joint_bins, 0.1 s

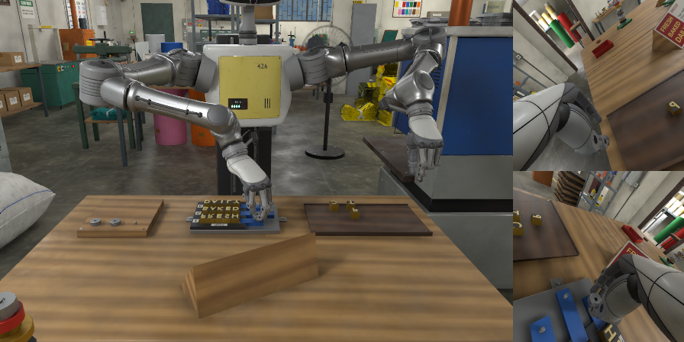R joints 79 50 -82 104 -122 51 -125, 600 -47 47, -2 3 -100, 88 47 0, 17, tips 16 33 135, 26 66 136, 7 67 136, -11 46 60. L joints 79 91 -95 126 52 -44 67, 604 372 132, 0 -1 -100, -100 9 0, 14, tips 15 -29 134, 16 -73 136, 7 -47 80, -11 -43 71. Torso joints 654. Base. Camera 1478 -184 478, -93 14 -34, 15 99 0

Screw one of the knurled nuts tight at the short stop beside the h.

128 128 128 128 127 128 128 5 128 128 128 128 128 128 128 128 128 128 128 128 128 128 128 128 128 128 128 34 128 128 128 128 128 128 128 128 128 128 128 128 128 128 128 128
